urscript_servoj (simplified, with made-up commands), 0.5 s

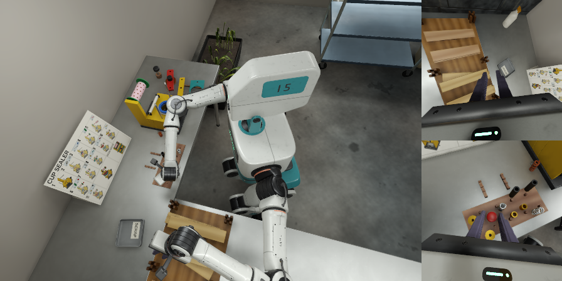R joints 94 -4 -112 76 -101 91 -44, 512 -34 27, 28 -41 -87, -82 -57 0, 38. L joints 130 74 -99 109 -87 90 -85, 484 379 307, 51 0 -86, 75 -50 44, 25. Torso joints 255. Base. Camera 231 449 1209, 1 -46 -89, -98 16 -9
right: servoj([1.6458, -0.0722, -1.9502, 1.3229, -1.7696, 1.5866, -0.7624])
right: rq_move(179)
left: servoj([2.2675, 1.2940, -1.7195, 1.9075, -1.5252, 1.5682, -1.4839])
left: rq_move(204)
set_torso([0.255])
set_base([0.000, 0.000, 0.0000])

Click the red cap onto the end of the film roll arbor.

right: servoj([1.6430, -0.0731, -1.9524, 1.3212, -1.7720, 1.5837, -0.7614])
right: rq_move(255)
set_base([0.000, 0.000, 0.0004])
